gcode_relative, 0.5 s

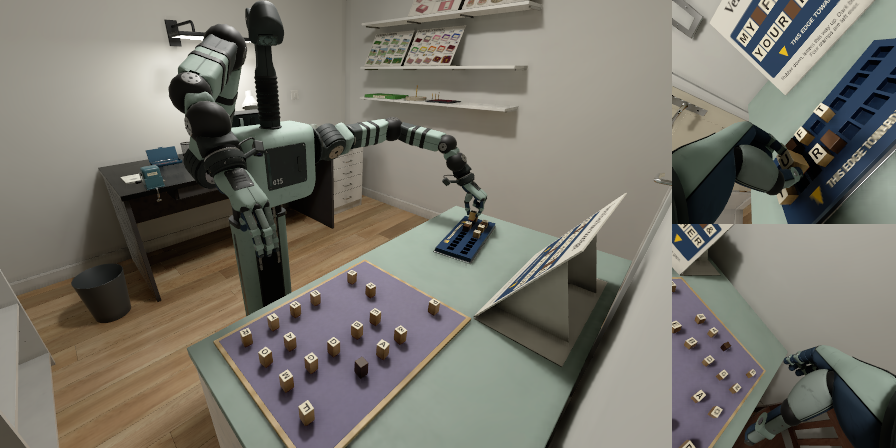R 482 -291 303, 0 0 -100, 100 0 0, 81, tips 13 -10 103, 18 89 104, 3 90 105, -11 90 102. L 466 580 70, -1 0 -100, -98 -18 1, 6, tips 13 -27 104, 13 -54 105, 5 -38 53, -8 -36 47. Base. Camera 924 -498 561, -67 59 -45, 66 75 -1

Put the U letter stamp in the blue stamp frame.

T1 G91 G1 X0.3 Y-0.1 Z-0.2
T2 G91 G1 X-0.3 Y0.9 Z-12.1 A0.0 B0.0 C0.0 S0.0
